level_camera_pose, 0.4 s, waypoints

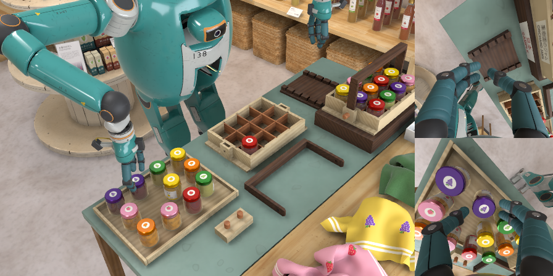R -259 830 833, 1 100 4, 5 -4 100, 53, tips 0 -35 145, 12 35 147, -12 35 147. L 298 750 1324, -1 100 1, 20 1 -98, 12, tips 0 15 146, 12 -14 147, -12 -14 146. Base. Camera 1711, -5 65 76, 100 8 0
R435708458501600504505496600053t500500500i500500500m500500500 L574688581499600501520501402012t500500500i500500500m500500500 B500500500

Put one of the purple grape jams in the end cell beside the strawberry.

R435710458501600503505496600052t500502500i500498500m500498500 Li500501500m500501500
